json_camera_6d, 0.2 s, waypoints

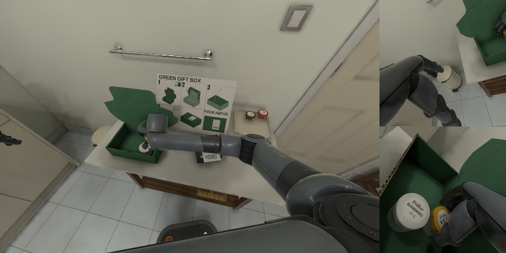R -212 55 667, 4 50 86, -86 -43 29, 66, tips 16 5 124, 27 88 125, 6 88 125, -13 41 65. L -526 89 339, 0 67 74, 14 73 -66, 96, tips 17 13 122, 29 -106 123, 6 -107 125, -13 -40 67. Base. Head -8 48. Camera 578, 0 -67 -74
{"right": {"position": [-0.212, 0.055, 0.667], "rotation": [-0.515, 0.750, -0.415, -0.856, -0.428, 0.289], "gripper": 0.066, "thumb": [0.016, 0.005, 0.124], "index": [0.027, 0.088, 0.125], "middle": [0.006, 0.088, 0.125], "ring": [-0.013, 0.041, 0.065]}, "left": {"position": [-0.526, 0.089, 0.339], "rotation": [0.990, -0.104, 0.094, 0.140, 0.735, -0.664], "gripper": 0.096, "thumb": [0.017, 0.013, 0.122], "index": [0.029, -0.106, 0.123], "middle": [0.006, -0.107, 0.125], "ring": [-0.013, -0.040, 0.067]}, "base": [0.000, 0.000, 0.000], "head": [-0.140, 0.836]}

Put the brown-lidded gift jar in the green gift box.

{"right": {"position": [-0.207, 0.030, 0.632], "rotation": [-0.518, 0.748, -0.414, -0.854, -0.429, 0.294], "gripper": 0.080, "thumb": [0.016, -0.003, 0.124], "index": [0.028, 0.096, 0.125], "middle": [0.006, 0.096, 0.125], "ring": [-0.013, 0.040, 0.067]}, "left": {"position": [-0.526, 0.089, 0.338], "rotation": [0.990, -0.104, 0.094, 0.140, 0.735, -0.663], "gripper": 0.096, "thumb": [0.017, 0.013, 0.122], "index": [0.029, -0.106, 0.123], "middle": [0.006, -0.107, 0.125], "ring": [-0.013, -0.040, 0.067]}, "base": [0.000, 0.000, 0.000], "head": [-0.140, 0.836]}
